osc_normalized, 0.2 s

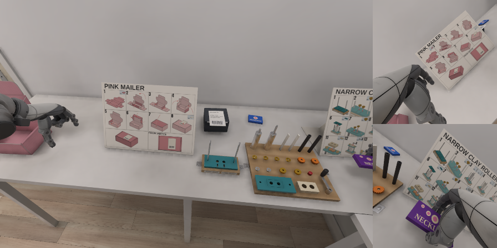R 629 -653 88, 0 -1 -100, 100 -4 0, 50, tips 13 16 134, 25 82 136, 7 82 135, -11 82 131. L 503 480 217, 3 0 -100, -99 14 -3, 58, tips 10 0 134, 16 -102 135, 7 -47 80, -11 -44 71. Base. Camera 136 11 644, 73 10 -67, 13 -99 0

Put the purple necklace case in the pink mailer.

[-0.039, 0.317, 0.122, 0.001, 0.001, 0.006, 0.32, 0.000, 0.000, 0.000, 0.000, 0.000, 0.000, 0.000, 0.000, 0.000, 0.000, 0.000, 0.000, 0.000, 0.002, -0.001, 0.000, 0.000, 0.000, -0.12, 0.000, 0.000, 0.000, 0.000, 0.000, 0.000, 0.000, 0.000, 0.000, 0.000, 0.000, 0.000, 0.000, 0.000, 0.000]
